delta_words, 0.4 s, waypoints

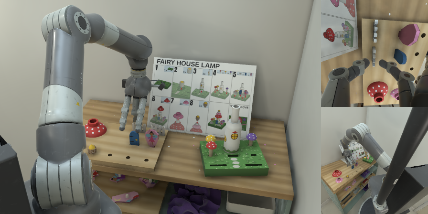R -87 735 1193, -1 100 -7, -22 -7 -97, 23, tips 0 -25 176, 30 125 157, 0 22 178, -30 124 157. Camera 828, 0 50 86, 100 0 0

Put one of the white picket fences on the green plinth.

R down 16 near 1 close 21t500510497i500491507m500485495r500492507
